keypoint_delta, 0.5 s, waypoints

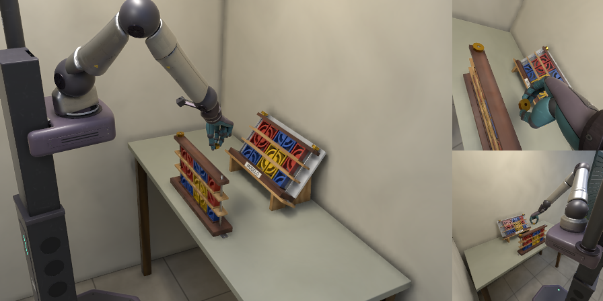R -11 698 1420, 0 100 0, 42 0 91, 21, tips 15 29 123, 24 65 125, 7 65 125, -10 43 56, -22 42 51. Base. Camera 960, 2 45 89, 100 -4 0

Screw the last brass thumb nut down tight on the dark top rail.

R523486373513501513485500490t501520493i499491497m500490496r500500500l501499501 B500500500
